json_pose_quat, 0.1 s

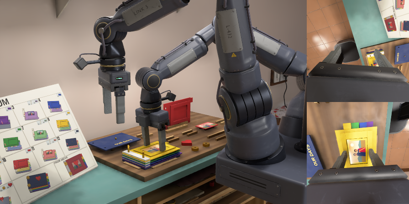R 404 204 64, 0 -9 -100, -100 -1 0, 63. L 321 431 230, 1 0 -100, 94 -34 1, 96. Base. Camera -524 1078 519, 71 -67 -24, -69 -73 -2
{"right": {"position": [0.404, 0.204, 0.064], "rotation": [0.033, 0.710, -0.703, 0.030], "gripper": 0.063}, "left": {"position": [0.321, 0.431, 0.230], "rotation": [0.002, 0.818, 0.575, 0.003], "gripper": 0.096}, "base": [0.000, 0.000, 0.000]}

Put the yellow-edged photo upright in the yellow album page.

{"right": {"position": [0.406, 0.193, 0.094], "rotation": [0.031, 0.710, -0.703, 0.031], "gripper": 0.023}}
